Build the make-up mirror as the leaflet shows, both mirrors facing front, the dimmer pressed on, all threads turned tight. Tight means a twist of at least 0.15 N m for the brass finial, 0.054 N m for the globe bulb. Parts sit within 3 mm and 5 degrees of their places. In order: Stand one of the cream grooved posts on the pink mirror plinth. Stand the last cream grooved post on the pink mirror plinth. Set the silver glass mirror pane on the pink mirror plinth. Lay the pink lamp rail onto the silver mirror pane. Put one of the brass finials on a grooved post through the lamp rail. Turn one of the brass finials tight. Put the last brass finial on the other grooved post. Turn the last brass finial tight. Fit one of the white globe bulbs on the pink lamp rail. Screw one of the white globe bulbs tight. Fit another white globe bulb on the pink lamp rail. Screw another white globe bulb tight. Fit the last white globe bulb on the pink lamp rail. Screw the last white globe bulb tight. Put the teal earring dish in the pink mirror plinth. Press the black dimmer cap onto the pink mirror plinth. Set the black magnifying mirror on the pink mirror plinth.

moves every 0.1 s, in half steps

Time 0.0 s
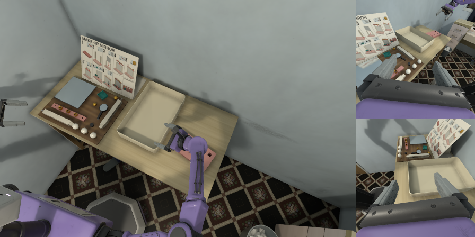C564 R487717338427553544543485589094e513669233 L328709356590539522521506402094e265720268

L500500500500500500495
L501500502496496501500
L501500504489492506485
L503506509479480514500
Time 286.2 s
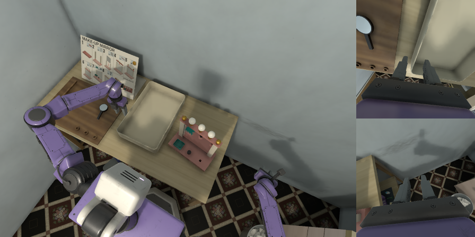C564 R626752306544571555578501437030e591693195 L426754384502599485595493469042e367681335

L354528560468494516500
L357536556467496519500
L359544552467496519500
L373548544469496518500
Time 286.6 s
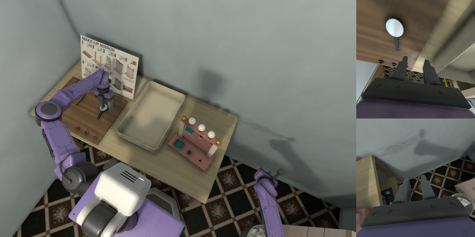C564 R626752306544571555578501437030e591693195 L402760394494593465596496472042e375680341

L392548536474496515500
L422540524482498513500
L446530514489500509500
L472518507
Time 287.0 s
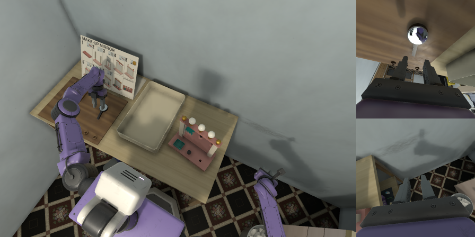C564 R626752306544571555578501437030e591693195 L386768399489587452597499475042e386686348

L488508502498500504500
hold
hold
hold
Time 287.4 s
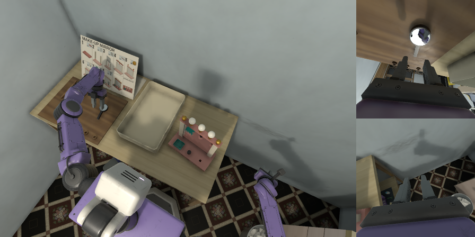C564 R626752306544571555578501437030e591693195 L385768399487586451597500475042e388688349

L498510497
L498522492
L497540486
L496550484
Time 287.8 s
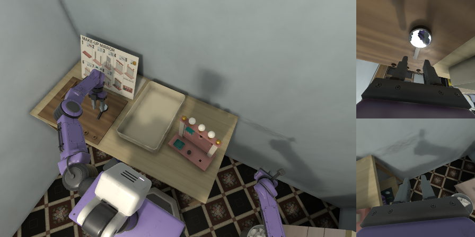C564 R626752306544571555578501437030e591693195 L384773398487586451597500475042e388689349

L496556484
L496552484
L497540486
L499528489
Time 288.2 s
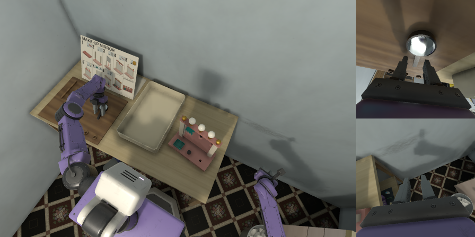C564 R626752306544571555578501437030e591693195 L384781395487586451597500475042e387693348

L500514496
hold
hold
L500500500500500500460
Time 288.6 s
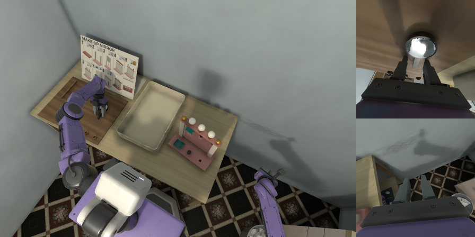C564 R626752306544571555578501437030e591693195 L384783395487586451597500475041e387694348

L500500500500500500460
L500500500500500500473
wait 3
L500492500
L500484500
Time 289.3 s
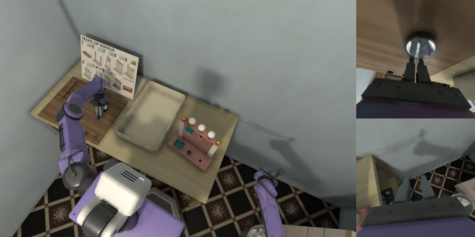C564 R626752306544571555578501437030e591693195 L384782395487586451597500475011e387694348

L506466499502502499500
L515448494505502497500
L534430487509502492500
L555420480515502489500
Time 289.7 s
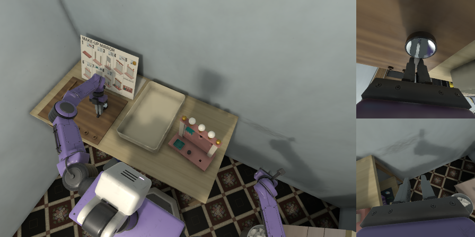C564 R626752306544571555578501437030e591693195 L386775394488588454596499474011e381687346

L583418471519502485500
L606424463523504480500
L623436458525504479500
L632446453527506478500
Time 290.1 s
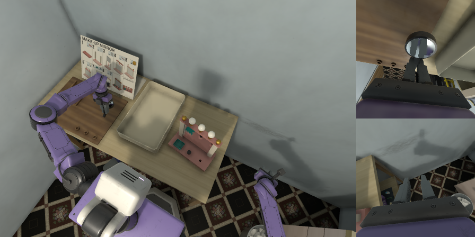C564 R626752306544571555578501437030e591693195 L403761388497594467595493471011e368682336

L638456451528506477500
L639464449529506479500
L642470447531506478500
L642474447531506478500
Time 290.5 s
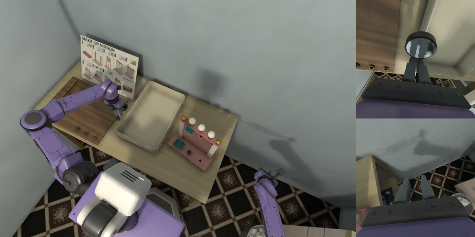C564 R626752306544571555578501437030e591693195 L427754380507599485593488465011e363683331

L643480444531506478500
L643484444529504479500
L643488444530506480500e533482530
L642490442530506480500
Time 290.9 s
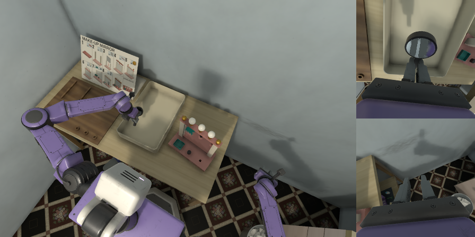C564 R626752306544571555578501437030e591693195 L449751371518598501590484460011e367680334

L641492441531506482500
L643496440533506481500
L642500438533506481500
L643502435533506481500
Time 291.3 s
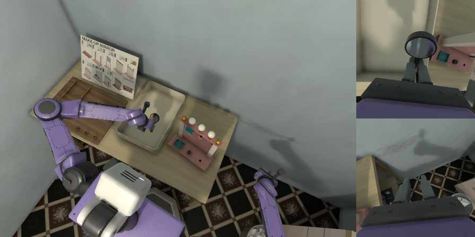C564 R626752306544571555578501437030e591693195 L476750360529593522587484453011e380674343

L642504433534506483500
L639508433534506483500
L638512431535506485500
L637516429535506485500
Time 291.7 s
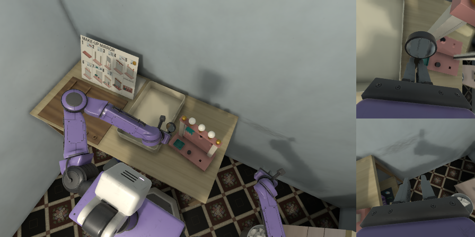C564 R626752306544571555578501437030e591693195 L500750349538584539584487447011e407669351

L635520426535504485500
L633526422535504485500
L627534421538504485500
L621540422538504485500
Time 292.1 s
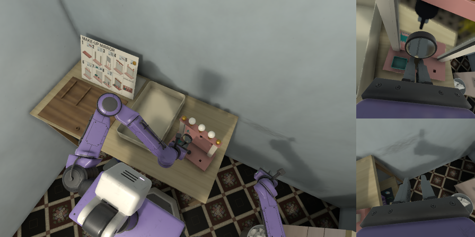C564 R626752306544571555578501437030e591693195 L523754336545570555582492443011e440671348

L607548425536504486500
L591552434533502488500
L569552447526502492500
L548548463518502495500e565554449
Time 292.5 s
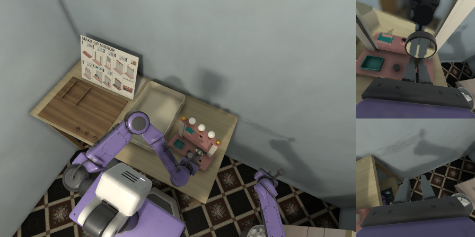C564 R626752306544571555578501437030e591693195 L540762325550554567581498441011e466679333

L527538478510502497500e534552474
L512526489e512544493
L502516496
L500510500
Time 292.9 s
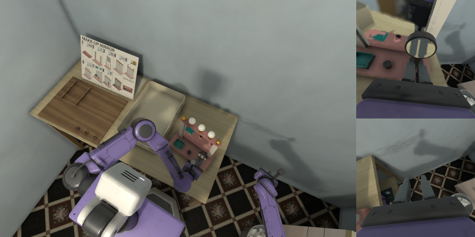C564 R626752306544571555578501437030e591692195 L543768323552550569580500440011e470686331

hold
hold
hold
hold
L500504500500498500500
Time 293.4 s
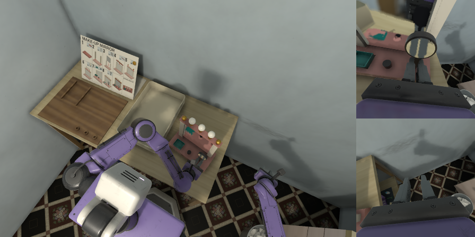C564 R626752306544571555578501437030e591692195 L543769323552551569580500440011e470687331

L502508499e498518504
L502512499e495526507
L500512500e496526505
L500512500e496516505
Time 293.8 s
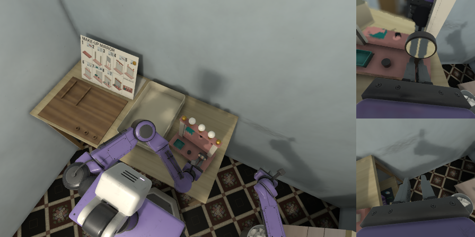C564 R626752306544571555578501437030e591693195 L543771323551551570581500441011e470690331

L500512500
L500512500
L500512500
L500514500
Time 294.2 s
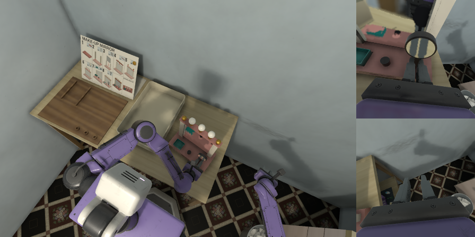C564 R626752306544571555578501437030e591693195 L544773323551550570581500441011e470692331

L500514500
L498512501
L499512498
L499512498
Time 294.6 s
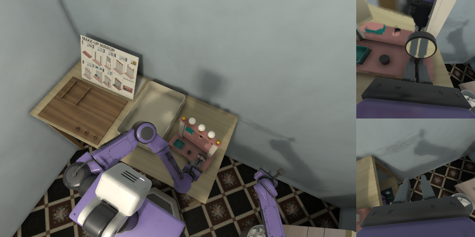C564 R626752306544571555578501437030e591693195 L543775323551551570581500441011e470694331

L499512498e497516502
Le497516502
hold
L500500500
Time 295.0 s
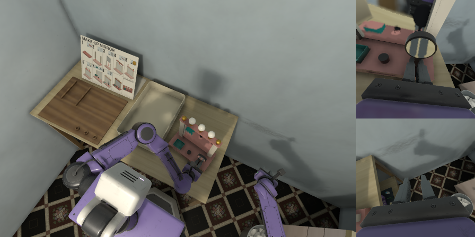C564 R626752306544571555578501437030e591692195 L543776322551550570581500441011e470696331

hold
hold
hold
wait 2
L500500500500500500519
